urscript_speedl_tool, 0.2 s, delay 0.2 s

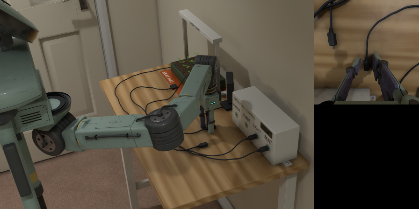R 97 970 1340, 0 100 0, -33 0 94, 32. Camera 1811, -5 54 84, 100 9 0

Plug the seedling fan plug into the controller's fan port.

speedl(in_tool([0.000, 0.001, 0.002, 0.00, 0.00, 0.00]), a=5)
rq_move(255)
